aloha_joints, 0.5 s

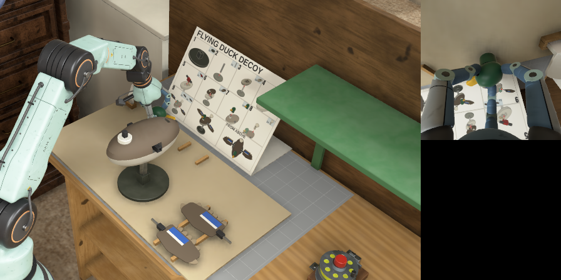R joints -22 29 85 -18 38 -11, 587 200 62, 34 0 -94, 68 69 24, 40, tips 0 -28 145, 24 15 146, -23 16 145. Torso joints 151. Base. Camera -365 -949 1268, 54 52 -66, 72 -69 6
[-0.375, 0.505, 1.476, -0.312, 0.671, -0.195, 0.28, 0.000, -0.028, 0.145, 0.024, 0.015, 0.146, -0.023, 0.016, 0.145, 0.151, 0.000, 0.000, 0.000]

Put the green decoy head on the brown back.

[-0.371, 0.428, 1.469, -0.296, 0.779, -0.100, 0.18, 0.000, 0.014, 0.118, -0.022, -0.013, 0.101, 0.022, -0.014, 0.102, 0.151, 0.000, 0.000, 0.000]
